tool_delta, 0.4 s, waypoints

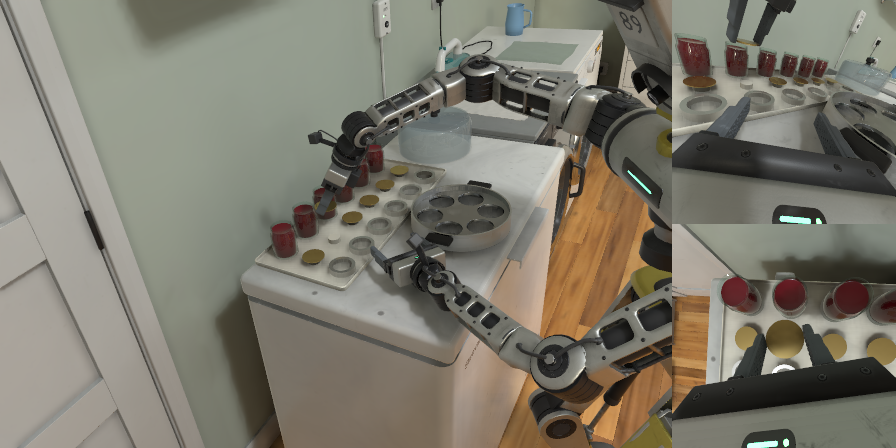R -94 659 1129, -45 88 12, 26 0 97, 51. L 57 722 1022, -40 9 91, 92 0 40, 90. Base. Camera 1619, -6 54 84, 99 10 0

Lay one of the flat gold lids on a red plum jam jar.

R533512522500500500489 L500500501499500500500 B500500500
